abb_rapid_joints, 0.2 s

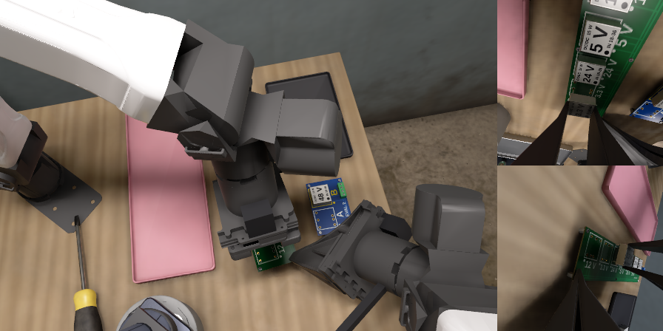R joints 29 -15 162 0 49 42, 176 -80 18, 4 78 -62, -3 63 78, 0. L joints 65 11 109 50 71 -63, 186 -10 45, -23 -28 -93, 78 -63 0, 24. Camera 76 -133 562, 29 30 -91, 58 -81 -9
T_ROB_R: MoveAbsJ [29.3,-15.4,161.9,-0.1,48.7,41.7], vmax, fine, tool0;
T_ROB_R: g_MoveTo 0.0;
T_ROB_L: MoveAbsJ [64.6,11.2,109.0,50.2,70.6,-62.6], vmax, fine, tool0;
T_ROB_L: g_MoveTo 23.8;

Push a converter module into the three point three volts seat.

T_ROB_L: MoveAbsJ [64.6,11.2,109.0,50.0,70.6,-62.6], vmax, fine, tool0;
T_ROB_L: g_MoveTo 13.8;
